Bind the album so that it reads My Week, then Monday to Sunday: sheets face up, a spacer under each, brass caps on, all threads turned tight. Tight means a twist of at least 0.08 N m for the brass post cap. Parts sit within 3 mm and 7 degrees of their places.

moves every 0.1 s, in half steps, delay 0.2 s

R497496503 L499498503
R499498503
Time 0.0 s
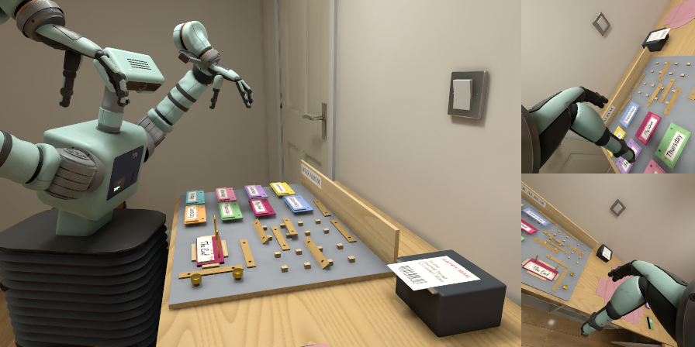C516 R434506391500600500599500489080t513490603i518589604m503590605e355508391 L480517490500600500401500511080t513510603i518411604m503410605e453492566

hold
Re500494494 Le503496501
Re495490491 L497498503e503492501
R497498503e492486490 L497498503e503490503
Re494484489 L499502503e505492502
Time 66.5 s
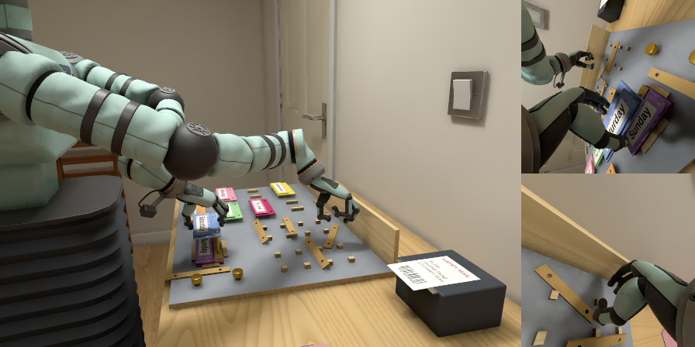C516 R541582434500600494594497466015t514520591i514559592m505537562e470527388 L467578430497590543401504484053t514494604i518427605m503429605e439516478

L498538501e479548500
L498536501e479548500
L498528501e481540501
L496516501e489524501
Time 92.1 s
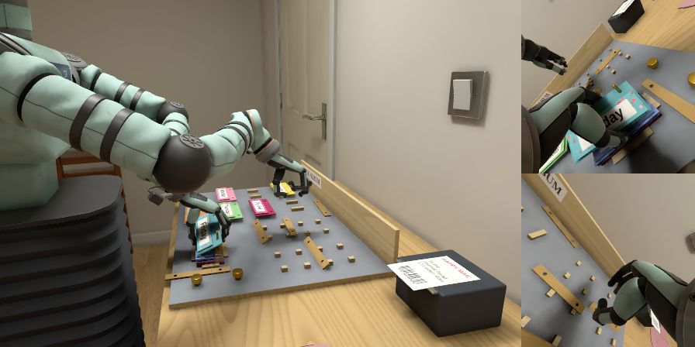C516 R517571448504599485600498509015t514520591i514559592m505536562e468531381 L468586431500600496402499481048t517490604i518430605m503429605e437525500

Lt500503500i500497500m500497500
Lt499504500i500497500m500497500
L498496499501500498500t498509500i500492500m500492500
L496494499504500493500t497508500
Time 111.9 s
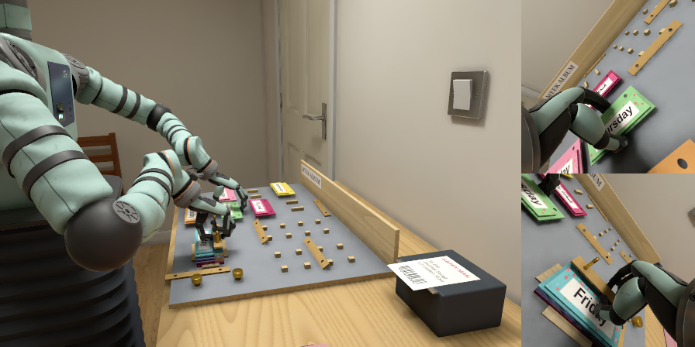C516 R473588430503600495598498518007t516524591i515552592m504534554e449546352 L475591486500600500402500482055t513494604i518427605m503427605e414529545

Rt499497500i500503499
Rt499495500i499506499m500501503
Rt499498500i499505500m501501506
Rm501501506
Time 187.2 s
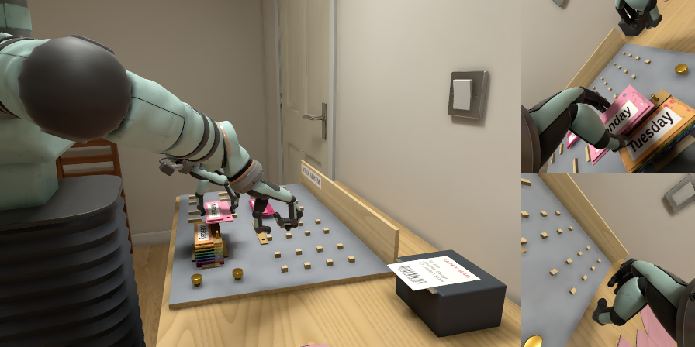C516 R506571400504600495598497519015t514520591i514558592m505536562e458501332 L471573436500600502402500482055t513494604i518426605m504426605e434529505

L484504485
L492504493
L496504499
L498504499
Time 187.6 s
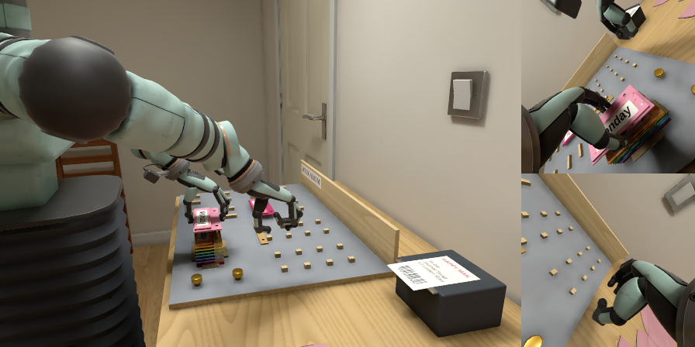C516 R506571400504600495598497519015t514520591i514558592m505536562e459501332 L467574431499600502401500483055t513494604i518426605m504426605e434531500

L498502501
L498502501
L498504501
L498504501
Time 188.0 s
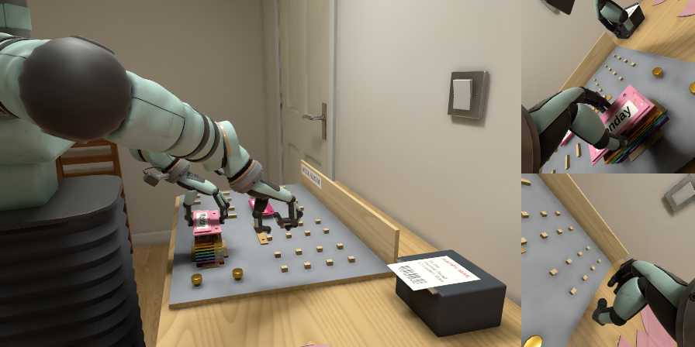C516 R506571400504600495598497519015t514520591i514558592m505536562e458501332 L467576431499600502401500483055t513494604i518426605m504426605e433532500

L498502501
hold
hold
hold
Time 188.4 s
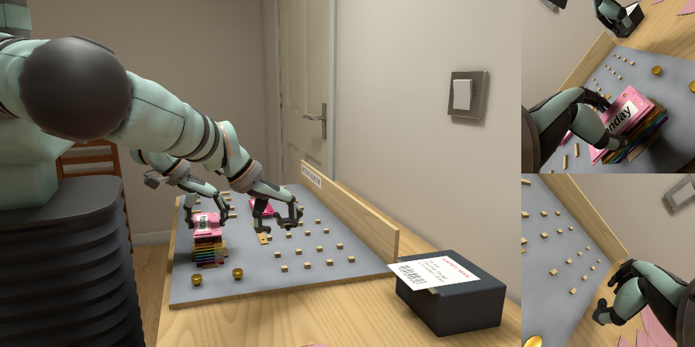C516 R506571400504600495598497519015t514520591i514558592m505536562e458501332 L467577431499600502401500483055t513494604i518426605m504426605e433532500

L498510501
L498520501
L498514501
hold
hold
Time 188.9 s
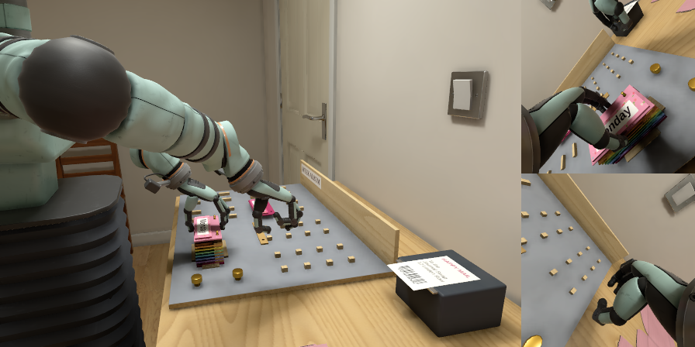C516 R506571400504600495598497519015t514520591i514558592m505536562e458501332 L467580431499600502401500483055t513494604i518426605m504426605e432533500

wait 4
Lt500497500i500501500m500501500
Lt501500500i500501500m500501500
Lt500501500i500499500m500499500
Lt500502500i500498500m500498500
Lt500502500i500497500m500497500
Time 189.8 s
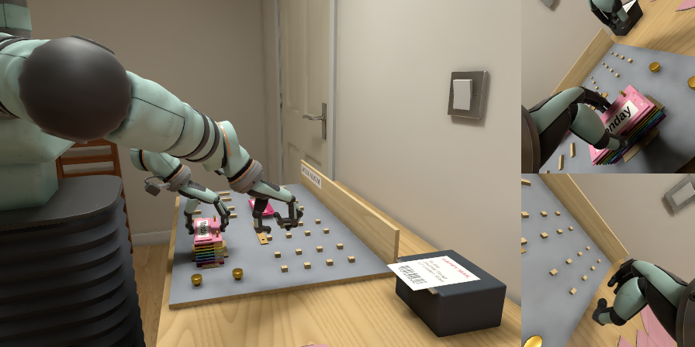C516 R506571400504600495598497519015t514520591i514558592m505536562e458501332 L467580431499600502401500483057t514495604i518426605m503426606e432533500

Lt500503500i500497500m500497500
Lt500505500i500497500m500496500
Lt499504500
hold
Li500499500
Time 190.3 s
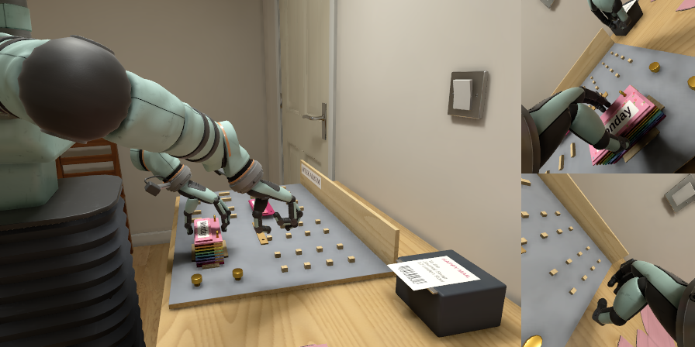C516 R506571400504600495598497519015t514520591i514558592m505536562e458501332 L467580431499600502401500483064t513499604i518422605m503422606e432533500

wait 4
L498484501
L499464504
L503450518
L511444541e512472537
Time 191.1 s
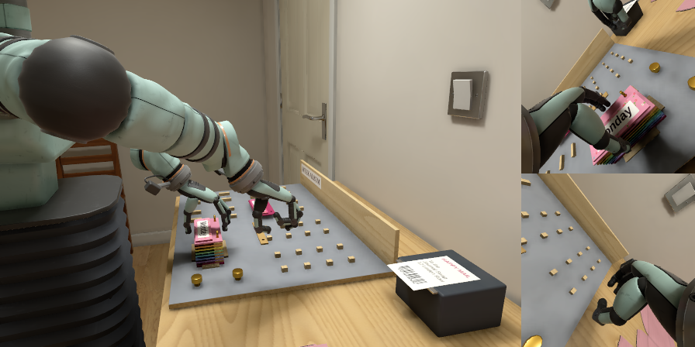C516 R506571400504600495598497519015t514520591i514558592m505536562e458501332 L467578431499600502401500483067t513501604i518421605m503421606e433532500

L521456564
L528482583
L530502590
L530512592500498500500
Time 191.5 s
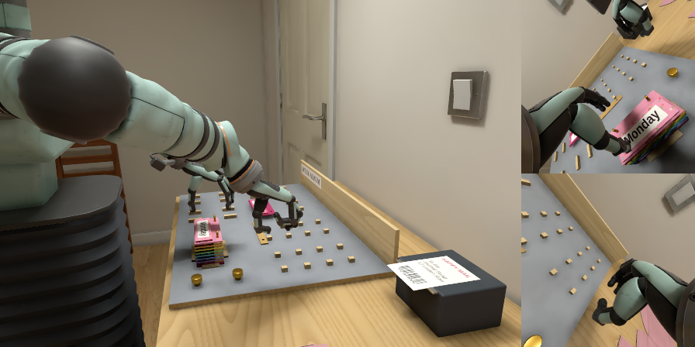C516 R506571400504600495598497519015t514520591i514558592m505536562e459501332 L471569441499600502401500483067t513501604i518421605m503421606e433528513

R494500513 L530518592
R491508531 L532518590498500499500
R489516553 L532518590
R486522571 L532518592e471486558
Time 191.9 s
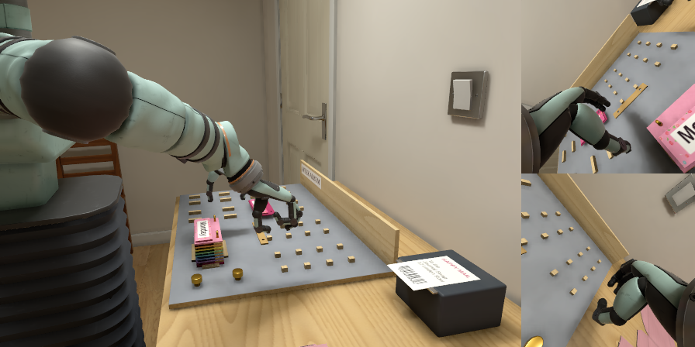C516 R506571402504600495598497519015t514520591i514558592m505536562e460503334 L479572462499600502402499482067t513501604i518421605m503421606e428527529

R482526582 L529518594501498498500e472484552
R481528588 L530518592
R480528590 L530516590
R480528590 L530516590498500499500
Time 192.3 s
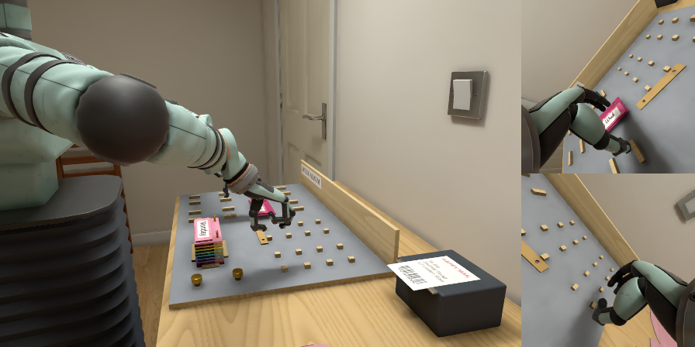C516 R503577418504600495598497519015t514520591i514558592m505536562e467513348 L486577482500600501402500482067t513501604i518421605m503421606e421524541

R480528590500500500500e517540586 L528516583
R480528590e512534589 L525512572
R482526582e505532583 L517508551
R483522572e500530573 L506502523501498498500
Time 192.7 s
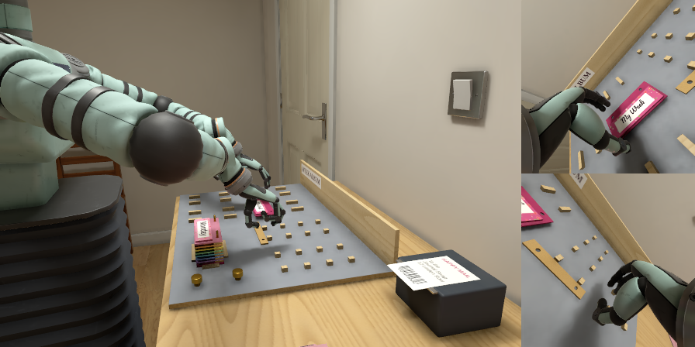C516 R499584439503600494598498518015t514520591i514558592m505536562e470523367 L493581501499600500402499482067t513501604i518421605m503421606e416521547

R488514549e498520551
R494504519
L497496497500500500500
hold
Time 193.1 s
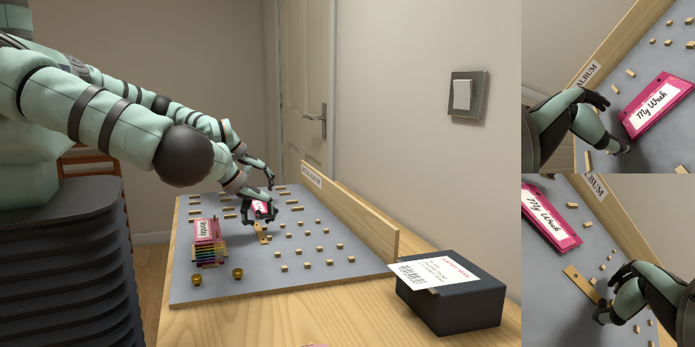C516 R497589452503600494598498518015t514520591i514558592m505536562e470527378 L495582506500600500402500481067t513501604i518421605m503421606e415521548

hold
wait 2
L499498498
hold
hold
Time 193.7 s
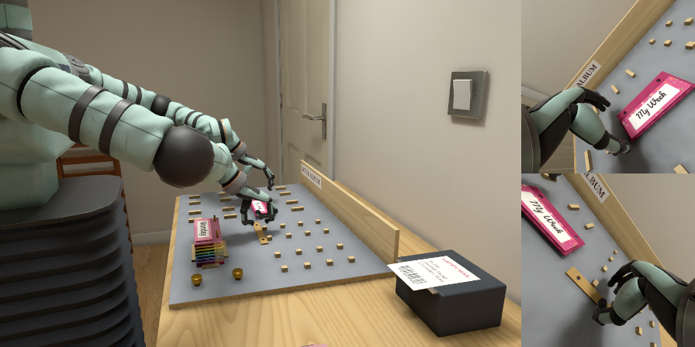C516 R497589452503600494598498518015t514520591i514558592m505536562e470527377 L495582506500600500402500481067t513501604i518421605m503421606e415522548

hold
R498510499
R498524499
R498524499
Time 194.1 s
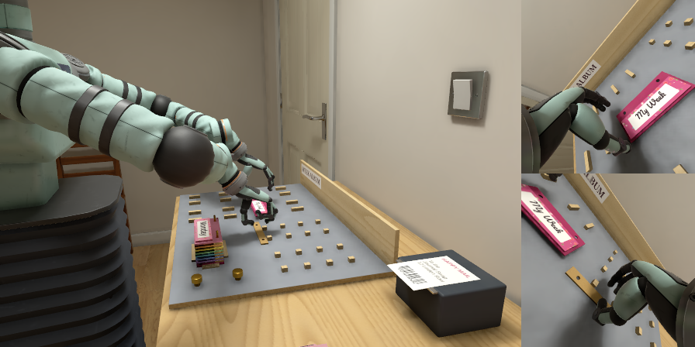C516 R497591452503600494598498518015t514520591i514558592m505536562e470528378 L495582506500600500402500481067t513501604i518421605m503421606e415522548

R499518498
R499510498
R498506499
R498502499
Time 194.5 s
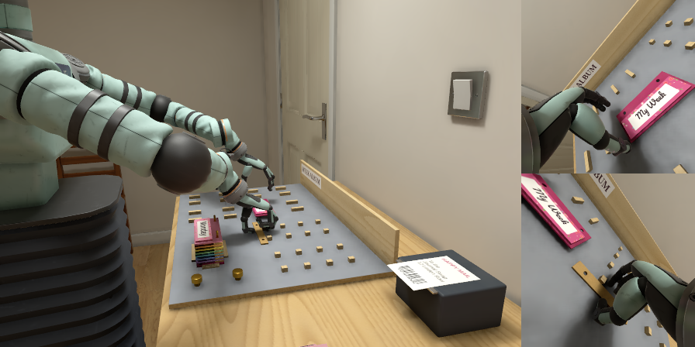C516 R497595452503600494598498518015t514520591i514558592m505536562e469530378 L495582506500600500402500481067t513501604i518421605m503421606e415522548

Ri500501500
hold
hold
Rt500505500i500495500
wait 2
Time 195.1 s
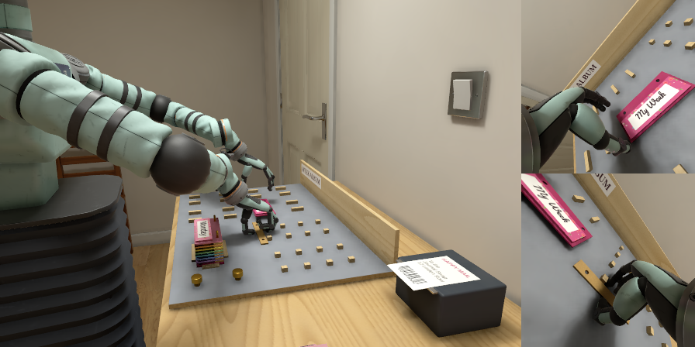C516 R497596452503600494598498518012t514522591i514557591m505536562e469530378 L495582506500600500402500481067t513501604i518421605m503421606e415522548

Ri500495500
hold
Rt500502500i500495500
Rt500499500i500499500
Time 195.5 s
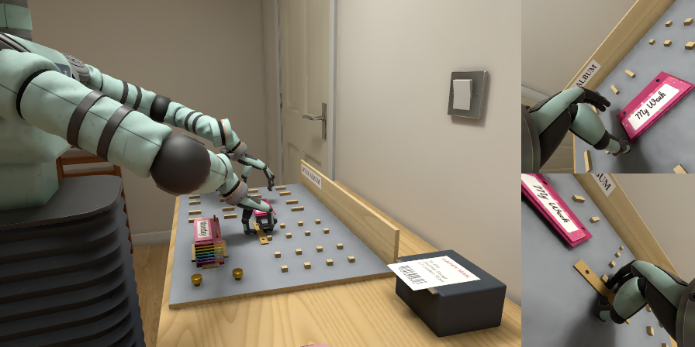C516 R497596452503600494598498518007t514525591i515552591m505536562e469530378 L495582506500600500402500481067t513501604i518421605m503421606e415522548

Rt500501499i500498499m500500499
R497492497t501502498m500500497
R497476497t501504499i501496499
R492462483m500500497
R486452463502500501500t500504499i501495498m500500497e508474457
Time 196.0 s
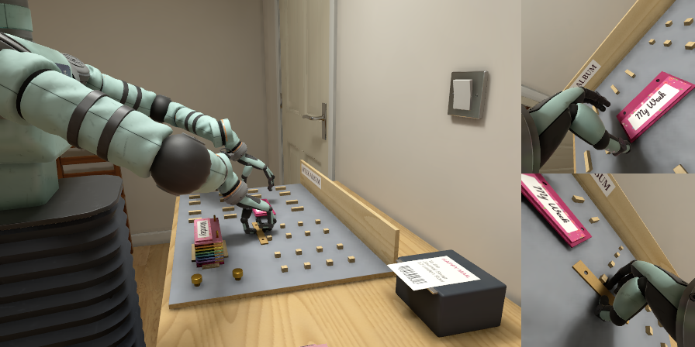C516 R497594452504600494598498519006t515525590i515552591m505536560e469530378 L495582506500600500402500481067t513501604i518421605m503421606e415522548

R479448442504500501500t500506498i501494497e506466437
R473450421503500503500m500500497 L499496498
R469454412503500505500
R468458410503502503500
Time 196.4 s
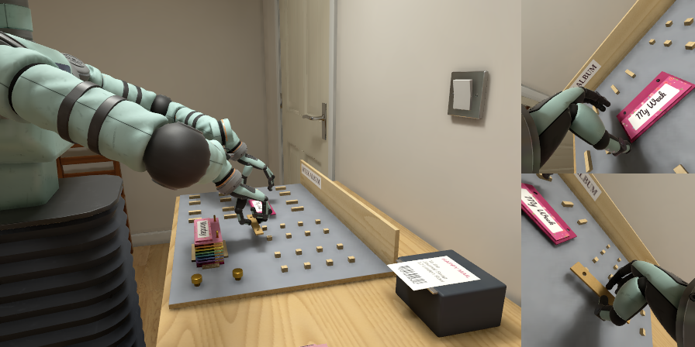C516 R493583440503600497598498519006t514525591i515551592m505536556e470523364 L495582506500600500402500481067t513501604i518421605m503421606e415521548

R471462414503502503500m500501498
R474466424503500503500
R480476446
R488488476499500502500
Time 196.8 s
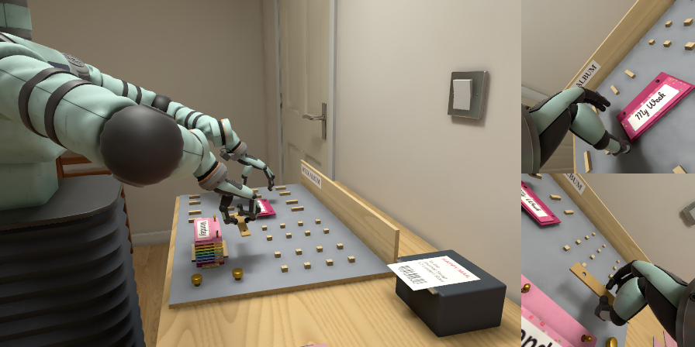C516 R486575422501600500598499518007t514525591i515551592m505537554e464515344 L495582506500600500402500481067t513501604i518421605m503421606e415521548

hold
hold
hold
hold
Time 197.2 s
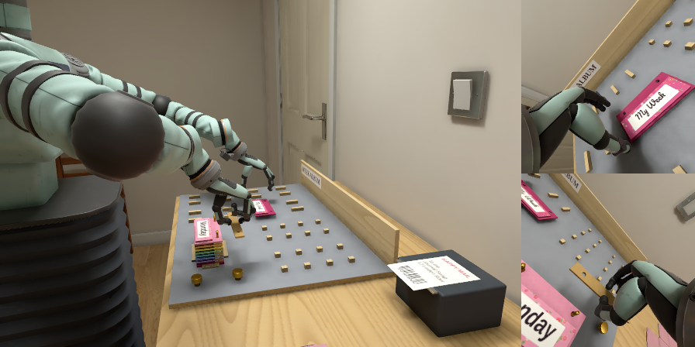C516 R485574419500600500598500518007t514525591i515551592m505537554e463513341 L495582506500600500402500481067t513501604i518421605m503421606e415521548

Rt501506497m499498499
hold
hold
Rm500498500
hold
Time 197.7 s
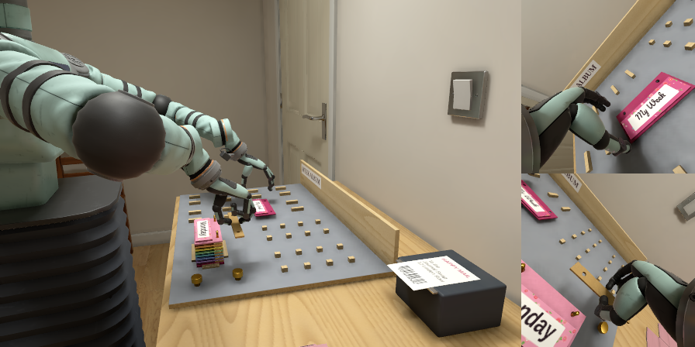C516 R485574419500600500598500518006t515525591i515551592m504536553e463513341 L495582506500600500402500481067t513501604i518421605m503421606e415521548

Rm500499501
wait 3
R480498519e511508520 L499492489
R462500539499500502500e519522541 L502490478
R453500547e519530549 L507498462
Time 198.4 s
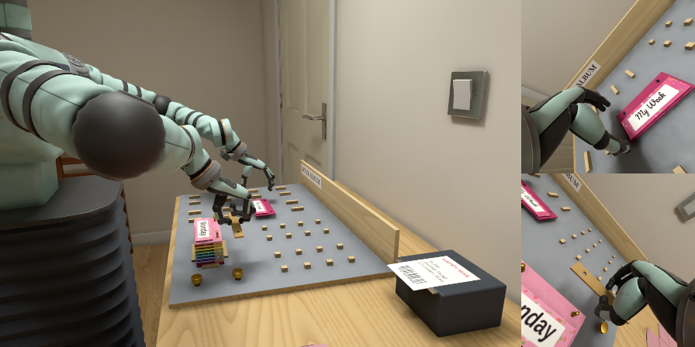C516 R485574419500600500598500518005t515525591i515551592m504534554e464514343 L495582505500600500402500481067t513501604i518421605m503421606e416521547

R454498545 L508508450
R465500534 L507512446
R475504522 L506512450
R484504512 L503504470
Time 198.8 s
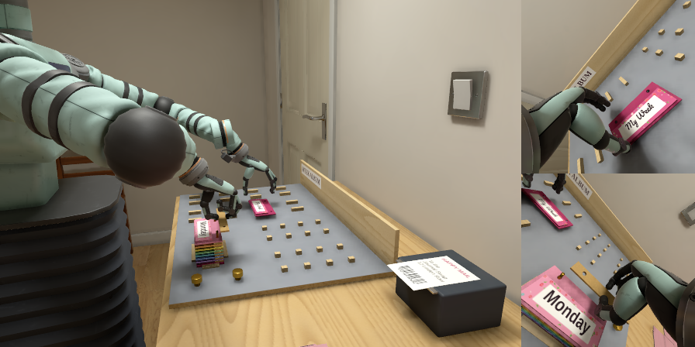C516 R475575429499600500598501518005t515525591i515551592m504534554e467520353 L497583496500600500402500481067t513501604i518421605m503421606e421524541

R492504506499500502500 L498498491
R497504503
R498504501 L498498501
R498504499
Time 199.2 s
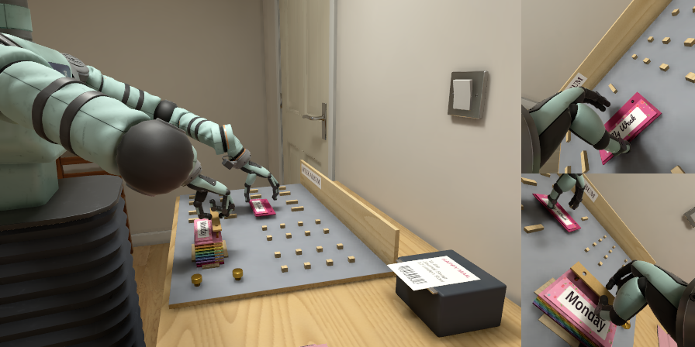C516 R473576431498600499598502518005t515525591i515551592m504534554e467522355 L498584491500600500402500481067t513501604i518421605m503421606e422526538

R498504499
R498504499
R498504499
hold
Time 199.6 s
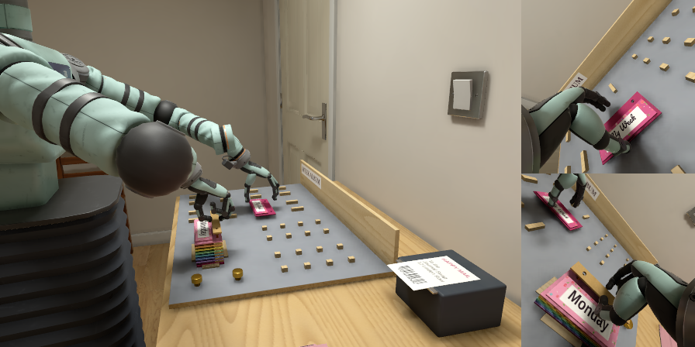C516 R473578431498600499598502518005t515525591i515551592m504534554e467523355 L498585491500600500402500481067t513501604i518421605m503421606e422526538

hold
hold
R498504499 L498510499
R498512499 L498522499
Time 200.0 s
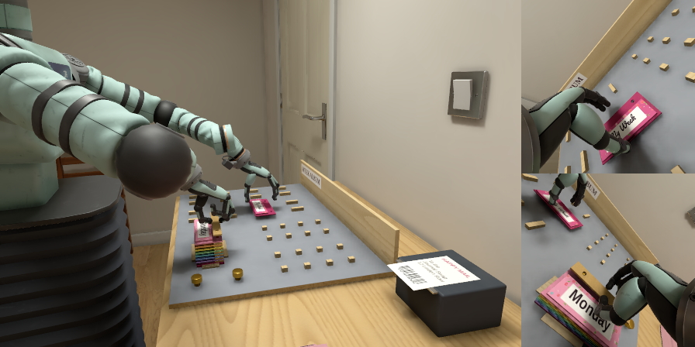C516 R473579431498600499598502518005t515525591i515551592m504534554e466523355 L498585491500600500402500481067t513501604i518421605m503421606e422526538

L498522499
L498516499e502502494
L498510499
L498506499
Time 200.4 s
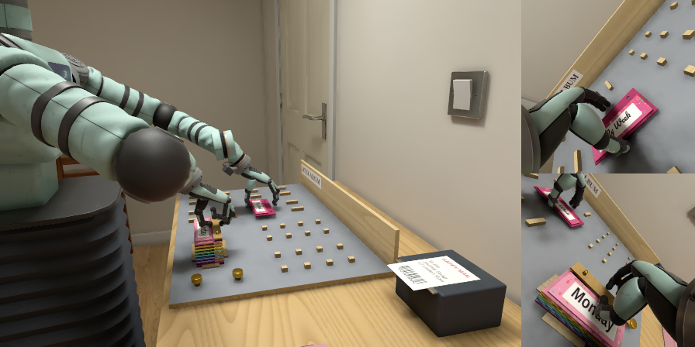C516 R473580431498600499598502518005t515525591i515551592m504534554e466524355 L498590491500600500402500481067t513501604i518421605m503421606e422528537

L498502501
R498498501
hold
hold
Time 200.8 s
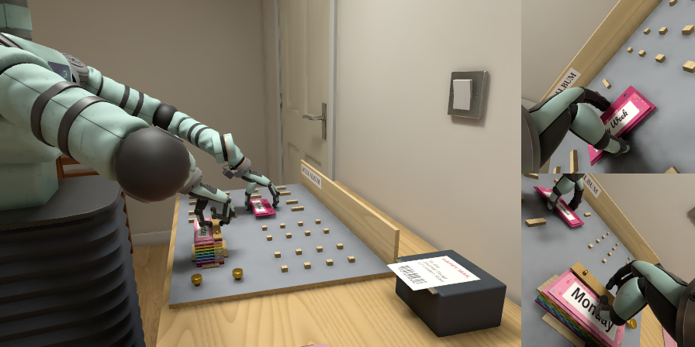C516 R473581431498600499598502518005t515525591i515551592m504534554e466524355 L498591491500600500402500481067t513501604i518421605m503421606e422528536

Rt501505498i501496498 Lt500496500i500503500m500502500
Rt500502499i500498499 Lt500494500i500505500m500504500
Rt500499500i500501500 Lt500494500i500505500m500505500
Rt500498500i500502500 Lt500494500i500505500m500505500
Rt500497500i500503500 Lt500494500i500505500m500505500
Rt499494501i499507500m500501503 Lt500499500i499500500m500505500
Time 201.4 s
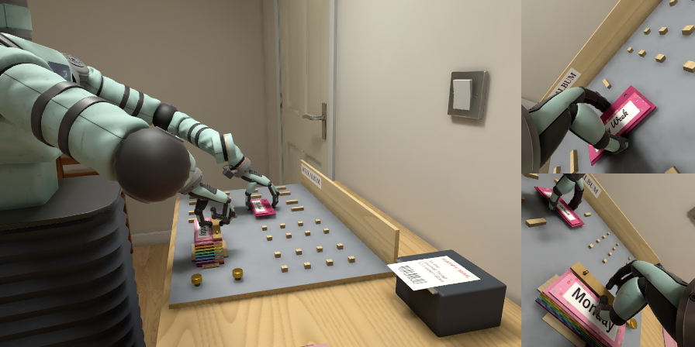C516 R473581431498600499598502518006t515524591i515551592m504534554e466524355 L498591491500600500402500481057t513495604i518426605m503425606e422528536

Rt499497500m501501506 Lt500497500i500501500m500500499
Rm501501506 Lt500494500i500503500m500500499
R498494499m500501505 L498494499
R499476496m500501503 L497484497t500494500m500502500
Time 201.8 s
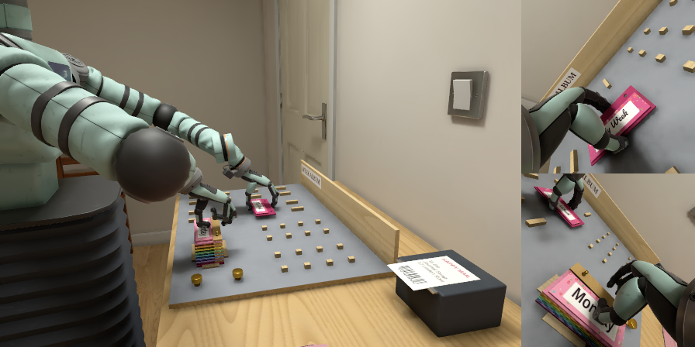C516 R473581431498600499598502518014t514520591i515558592m505535558e466524355 L498591491500600500402500481056t513495604i518427605m503426605e422528536

R501456488500498500500m500501502 L493474490i500504500
R506458473500480500500 L486468471
R512468458500458500500 L477464452
R515482448501444498500e469426412 L469464433
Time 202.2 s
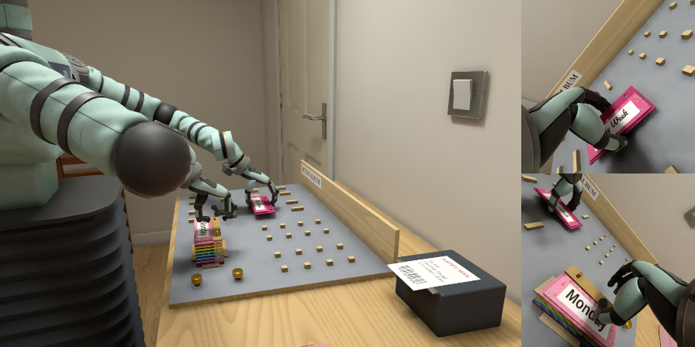C516 R474575429498600499598502521015t514520591i514559592m505536562e466519350 L497587489500600500402500481055t513494604i518427605m503426605e422527537

R516494446502438501500 L464466421
R517502449502436501500 L462470416
R516506451500436500500 L461472418e523504457
R514506450500436500500 L461470418e524502453
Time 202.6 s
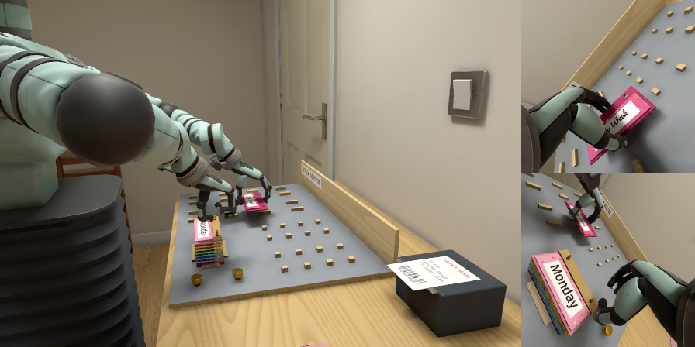C516 R477572418499600499580502560015t514520591i514559592m505536562e458503332 L490580474500600500402500481055t513494604i518427605m503426605e426528530

R514506452501438502500 L462472422e521506450
R514506460502446501500 L470478439e517506457
R511504468502456501500e514448517 L477482456
R511502470500460500500e514460517 L481484465
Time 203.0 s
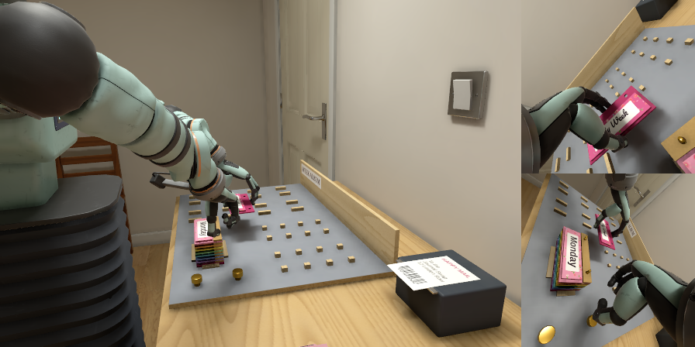C516 R481574407499600499544501590015t514520591i514559592m505536562e454490327 L482575456500600500402500481055t513494604i518427605m503426605e430529520

R514502467499458498500e495500496 L488488478
R511506463499450498500 L494494492
R509508461500444500500
R510508457502440501500
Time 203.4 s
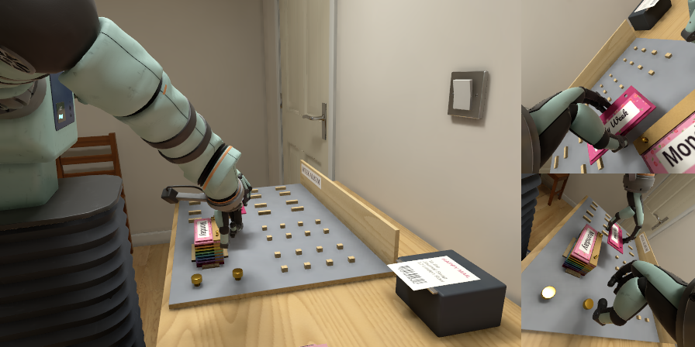C516 R484576399500600499513501599015t514520591i514559592m505536562e453488327 L480572449500600500402500481055t513494604i518427605m503426605e431529516

R512512458502440501500
R511522462502448501500
R508522471500462500500
R502510486498480499500
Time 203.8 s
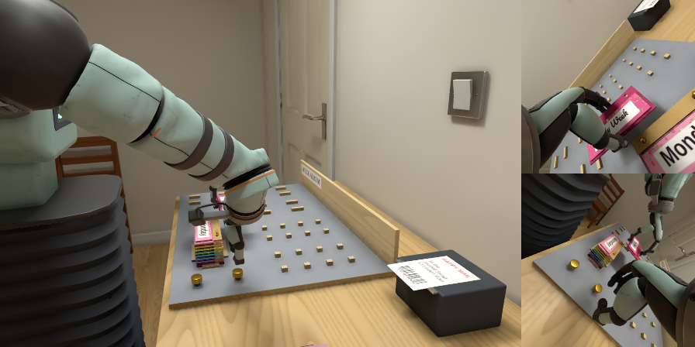C516 R488579389500600500469500595015t514520591i514559592m505536562e454496327 L479573449500600500402500481055t513494604i518427605m503426605e431529516

hold
hold
R498498501
hold
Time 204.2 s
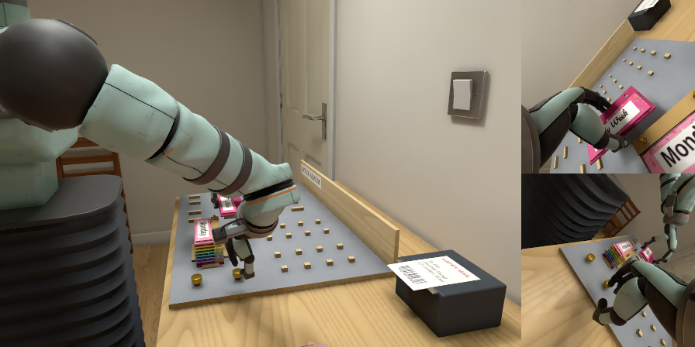C516 R488582386500600500456500590015t514520591i514559592m505536562e455497328 L480573449500600500402500481055t513494604i518427605m503426605e431529516

hold
R498496501
R497496503
hold
hold
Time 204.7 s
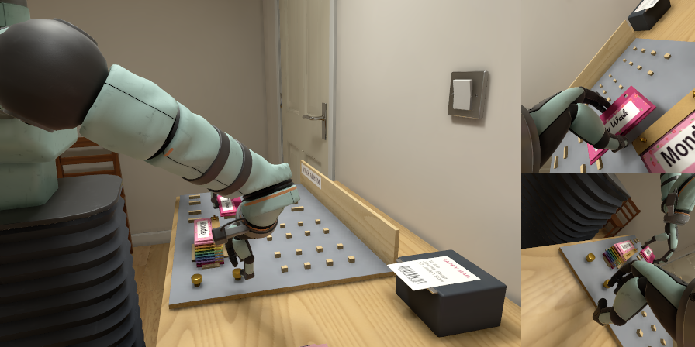C516 R488582386500600500456500590015t514520591i514559592m505536562e455497328 L480573449500600500402500481055t513494604i518427605m503426605e431529516

hold
Rt500499502i499503503m500500502
Rt501492509i500511510m499502515
Rt501481513i502522513m499519534
Rt501475510i503525508m500538538
Rt499478504i505518503m501546528
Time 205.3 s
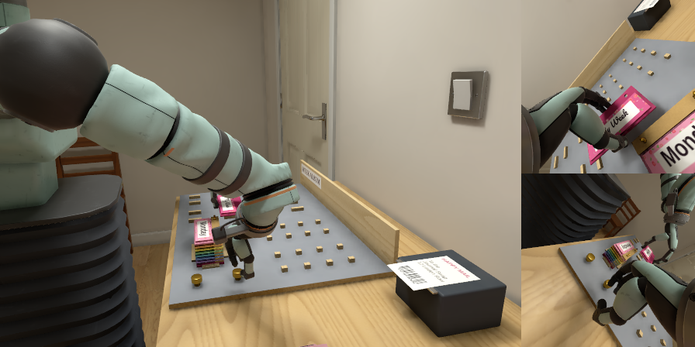C516 R488582387500600500456500590023t514516596i514566599m505536571e455497328 L479573449500600500402500481055t513494604i518427605m503426605e431529516

Rt498487500i504506500m501534511
Ri503503500m501521501
hold
Rt500499500
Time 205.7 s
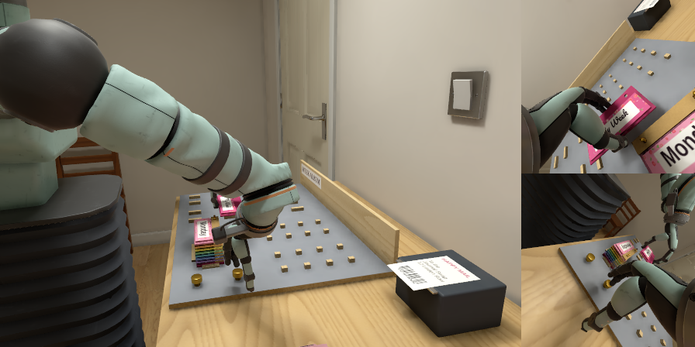C516 R488582387500600500456500590080t513491604i519588605m505583606e455497328 L479573449500600500402500481055t513494604i518427605m503426605e431529516

Rt500499500
L496496501
L481498480
L464500450498500499500
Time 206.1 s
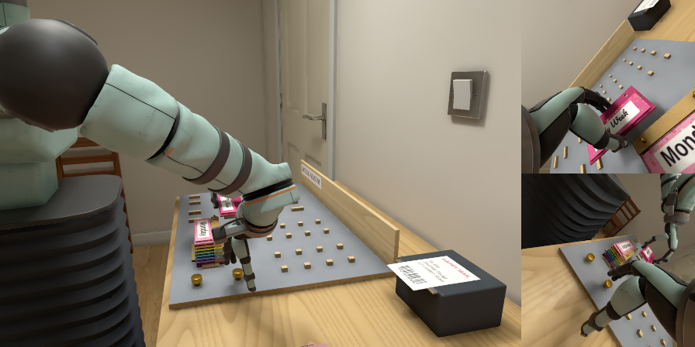C516 R488582387500600500456500590080t513489603i520589604m506589605e455497328 L479572449500600500402500481055t513494604i518427605m503426605e431529516

L456498435
L456498435498500501500
L463502448
L475504466498500499500
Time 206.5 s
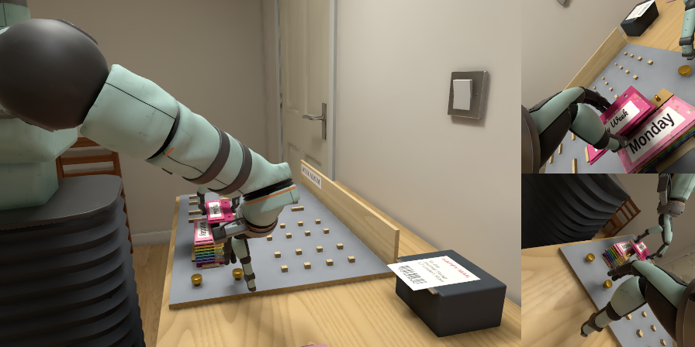C516 R488582387500600500456500590080t513489603i520589604m506589605e455497328 L471573436500600499402500481055t513494604i518427605m503426605e431533506

L484502483
L490502493
L495504496
L498504499
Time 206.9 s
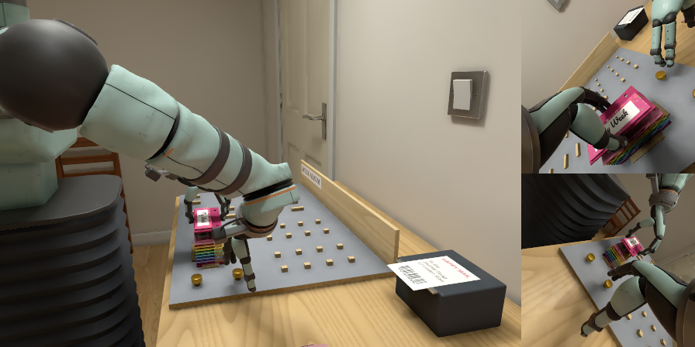C516 R488582387500600500456500590080t513489603i520589604m506589605e455497328 L468574431500600498402500481055t513494604i518427605m503426605e431535501

L498504501
L498504501
L498504501
L498504501
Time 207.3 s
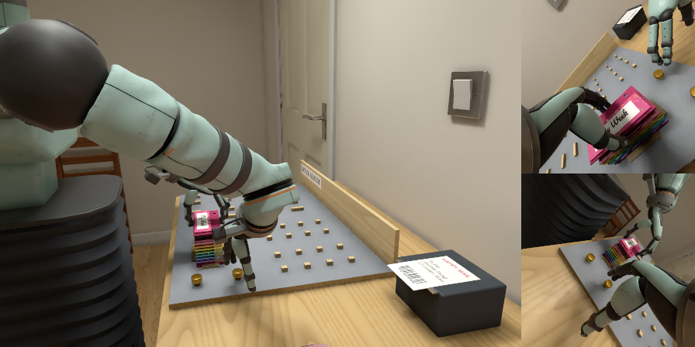C516 R488582387500600500456500590080t513489603i520589604m506589605e455497328 L468576431500600498402500481055t513494604i518427605m503426605e430536501

L498502501
hold
hold
L498502501e504496499
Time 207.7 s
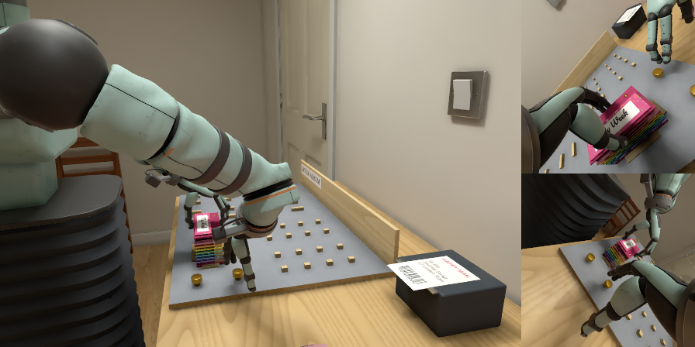C516 R488582387500600500456500590080t513489603i520589604m506589605e455497328 L468577431500600498402499481055t513494604i518427605m503426605e430536501

L498508501e504498499
hold
hold
hold
